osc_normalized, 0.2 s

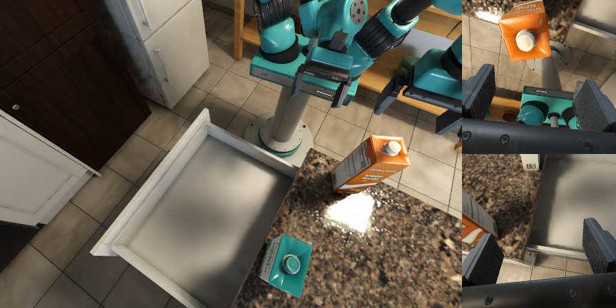R 523 64 1129, 83 8 -55, 16 -98 10, 94. L 584 221 1226, 0 0 -100, 0 -100 0, 94. Camera 931 27 1549, -39 -19 -90, -41 91 -1

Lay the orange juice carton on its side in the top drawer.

[-0.063, 0.263, -0.043, 0.090, -0.188, 0.066, -1.00, 0.000, 0.000, 0.000, 0.000, 0.000, 0.000, -1.00]
